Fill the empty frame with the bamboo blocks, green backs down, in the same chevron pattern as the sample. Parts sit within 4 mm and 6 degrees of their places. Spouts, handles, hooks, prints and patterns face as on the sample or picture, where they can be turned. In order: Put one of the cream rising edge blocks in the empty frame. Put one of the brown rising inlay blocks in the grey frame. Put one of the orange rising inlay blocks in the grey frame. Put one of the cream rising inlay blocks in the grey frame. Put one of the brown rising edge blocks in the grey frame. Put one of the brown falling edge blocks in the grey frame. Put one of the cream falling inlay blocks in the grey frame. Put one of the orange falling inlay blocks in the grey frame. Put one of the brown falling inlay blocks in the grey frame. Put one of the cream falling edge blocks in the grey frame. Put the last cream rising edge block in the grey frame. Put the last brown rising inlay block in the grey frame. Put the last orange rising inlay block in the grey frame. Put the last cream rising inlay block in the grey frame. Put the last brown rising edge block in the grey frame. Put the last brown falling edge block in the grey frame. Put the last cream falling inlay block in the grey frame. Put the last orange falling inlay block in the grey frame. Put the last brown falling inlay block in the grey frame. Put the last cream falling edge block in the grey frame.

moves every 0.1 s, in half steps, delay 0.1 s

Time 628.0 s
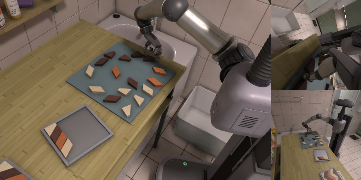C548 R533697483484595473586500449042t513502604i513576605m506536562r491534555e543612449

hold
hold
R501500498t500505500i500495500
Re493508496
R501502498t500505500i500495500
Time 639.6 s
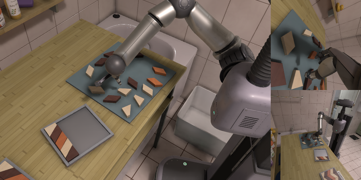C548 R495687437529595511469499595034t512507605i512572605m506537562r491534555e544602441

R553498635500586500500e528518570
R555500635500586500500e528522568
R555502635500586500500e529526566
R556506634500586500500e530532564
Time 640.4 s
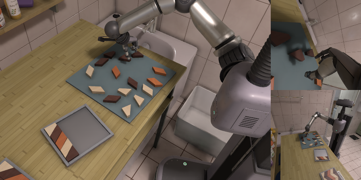C548 R510688477527595483554500584034t512507605i512572605m506537562r491534555e552610461

R523526552502534501500
R516522535502524501500
hold
R506506508
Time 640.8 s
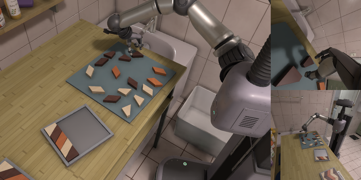C548 R514692487522595478571500570034t512507605i512572605m506537562r491534555e553615464

hold
hold
hold
hold
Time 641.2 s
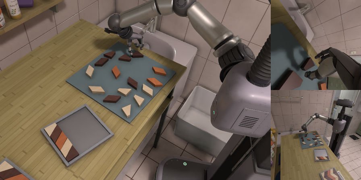C548 R515693488521595478573500568034t512507605i512572605m506537562r491534555e553616465

hold
hold
R501498496
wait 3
R497500501
R493502502500498500500
R493508502
R496514501
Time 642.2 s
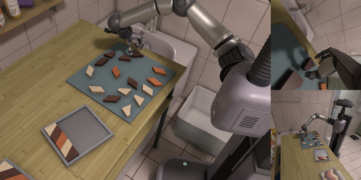C548 R514694488521595478573500568034t512507605i512572605m506537562r491534555e553616465

R498516499
R501514498
R501510498
hold
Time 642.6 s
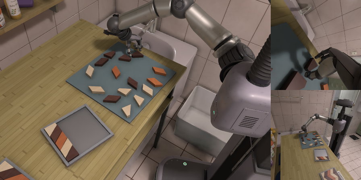C548 R514696488522595478573500569034t512507605i512572605m506537562r491534555e552618464

hold
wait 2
Rt500503500i500497500
R503500499i500496500
Rt500503500i500496500
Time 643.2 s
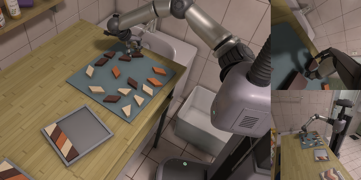C548 R514697488522595478573500569032t512509605i512570606m506537562r491534555e551618464

Rt500503500i500496500
R501500498t500503500i500495500
R501498498t500504500i500495500
R501488498t500500499i500499500e506500506
R501476496t500505499i501495499
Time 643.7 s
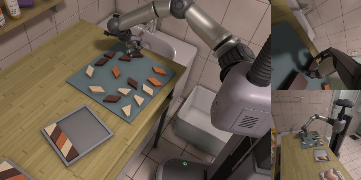C548 R514697488522595478573500569027t513511605i512565606m506537562r491534555e551618464

R500462494500496500500t501509499i502491499m500500498r500500498
R497454489500494500500t501512499i502489498m500500497
R493452475500484500500r500500498
R488458460501474498500t501513498i501488498m500500497r500500498
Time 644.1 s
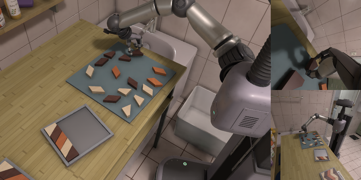C548 R514693488522595478572500570026t513512604i513564605m506537560r491534554e553616465

R480468437503460499500r500500498
R472478417503446499500i500488498m500500497r500500498e491462468
R466486397504434499500t501512498r500500498e486462458
R462492383505424497500e482464450
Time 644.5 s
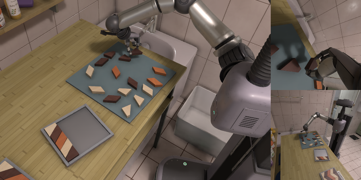C548 R511688481526595483559499581025t513513604i513564605m506537557r491534551e553611461

R461496374505418497500m500500498r500501498e477466442
R460498369505416497500e475468440
R459498367504414499500e477470436
R459498367504414501500m500501498r500501498e477474434
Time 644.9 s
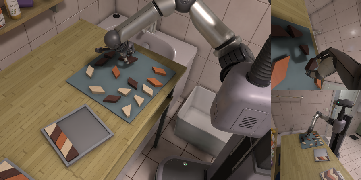C548 R505687463531595497521496598025t513513604i512564605m506537554r491535549e549605453

R461498366504414501500e479476434
R461498366504414501500e481480435
R463498366506414502500e483482436
R463500368506414502500e485486436
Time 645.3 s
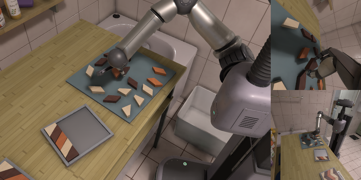C548 R499687444529595513476493597026t513513604i512564605m506538553r491536547e546601443

R463500368505414504500e486488439
R462500370503414503500e489490442
R462498370503414505500e492490447
R464498371503414505500e493494449
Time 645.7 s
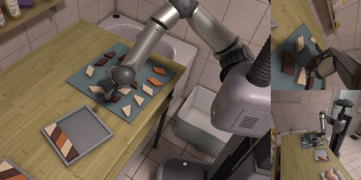C548 R492687425518595527436490577026t513513604i512564605m506538553r491536547e544599434

R464498371503414505500e493496456
R464500371503414505500e494500460
R464500371501414504500e493502464
R465500373501414504500e493506470
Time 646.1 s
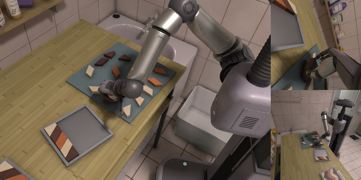C548 R486687405502594533410487541026t513513604i512564605m506538553r491536547e543599426

R465498373500414506500e491508476
R465498375500414506500
R463498374498414506500t500512498i502488498
R464500377498414506500
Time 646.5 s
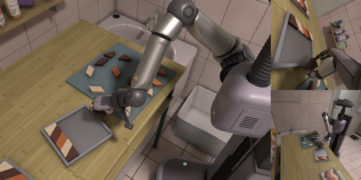C548 R480687386485594531401485497026t513513604i512564605m506538553r491536547e541600422

R465500386498420506500
R469502395498426506500
R473510414496438505500
R478518432497450503500
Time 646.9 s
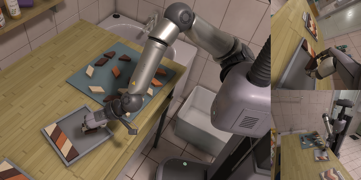C548 R474687368471593521412483456026t513513604i513564605m506538553r491536547e539603419

R486524451497464501500
R490522467497478501500
hold
R499508491499494502500
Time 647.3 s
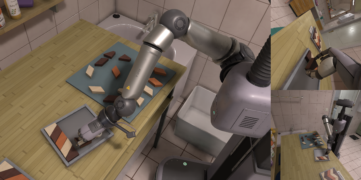C548 R471690359466593513424481438026t513513604i513564605m506538553r491536547e536608418

hold
R501500498
hold
hold
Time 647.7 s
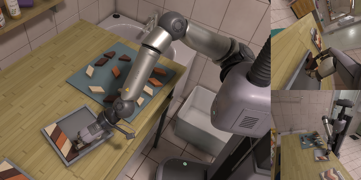C548 R470692357465593511426480436026t513513604i513564605m506538553r491536547e536610418

R501498498505502504500
R501500498509504505500
R501510498509504505500
R503522499
R503528499
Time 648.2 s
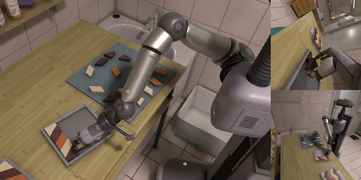C548 R470692357464592515425481436026t513513604i513564605m506538553r491536547e536609416

R501526498
R499518496
R498510493
hold
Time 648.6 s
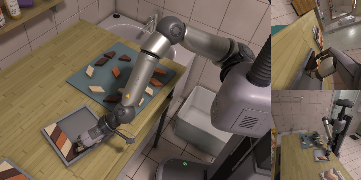C548 R470696357463592516425481436026t512513604i513564605m506538553r491536547e534612415

R499502496
hold
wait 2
Rt503512499
hold
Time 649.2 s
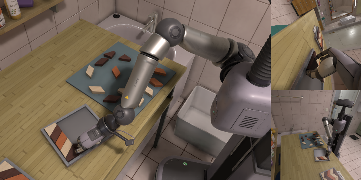C548 R470697357463592516425481436026t512513604i513564605m506538553r491536547e534613415

R503500499
hold
hold
hold
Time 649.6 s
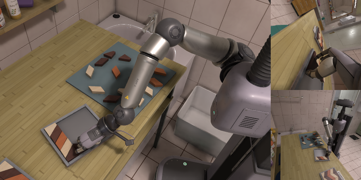C548 R470697357463592516425481436026t512513605i513564605m506538553r491536547e534613415

Rt502509499i501491499
R501498498t500503500i500497500
R501496498t500499500i500501500
R499494497t500498500i500502500
R500488500t500497500i500503500
